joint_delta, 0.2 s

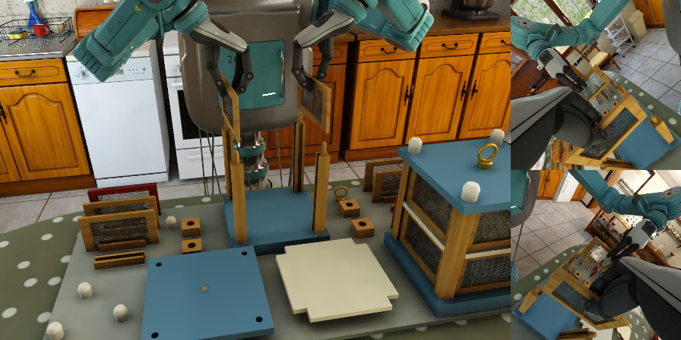R joints 84 26 -46 83 95 -96 -36, 512 -103 347, 0 -1 -100, -1 100 -1, 5, tips 15 36 125, 22 55 126, 4 56 126. L joints 89 23 -54 81 97 -90 -33, 514 64 349, 0 1 -100, 0 100 1, 4, tips 15 -36 125, 22 -56 126, 4 -54 126. Torso joints 300. Base. Camera 1289 -180 591, -87 14 -48, 17 98 -3

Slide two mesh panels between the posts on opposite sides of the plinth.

R494508502519493509512495t501505498i500496499m500499499 L498508497511506508488496t500495499i500502499m500503499 B500500500
